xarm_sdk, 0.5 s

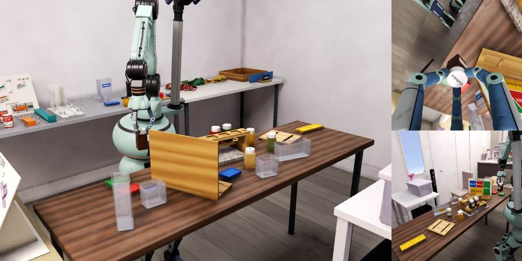R 238 -204 1001, 1 -2 -100, 100 8 1, 34, tips 0 -24 146, 22 13 146, -22 13 146. Base. Camera 1535 -922 1470, -75 59 -31, 62 78 -2
arm.set_servo_cartesian([238.2, -203.7, 1001.2, 179.5, 1.2, 94.6])
arm.set_gripper_position(202)
arm.move_thumb(0.0, -23.9, 146.5)
arm.move_index(22.0, 12.9, 146.0)
arm.move_middle(-21.6, 12.9, 146.1)
base.move(0.0, 0.0, 0.0)

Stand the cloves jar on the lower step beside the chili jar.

arm.set_servo_cartesian([244.1, -80.4, 1032.8, 179.6, 0.8, 132.6])
arm.set_gripper_position(115)
arm.move_thumb(0.0, -9.7, 140.5)
arm.move_index(4.3, 2.9, 137.2)
arm.move_middle(-2.8, 1.9, 136.3)
